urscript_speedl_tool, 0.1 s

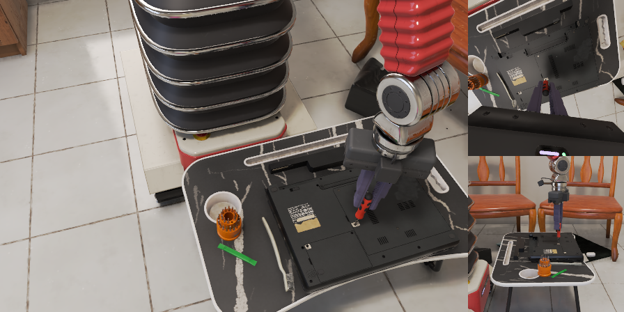R 239 644 388, 0 100 0, 98 0 -20, 16. Camera 1023, -1 79 61, 100 1 0

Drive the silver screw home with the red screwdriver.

speedl(in_tool([0.003, 0.008, 0.001, 0.02, -0.05, 1.82]), a=5)
rq_move(242)
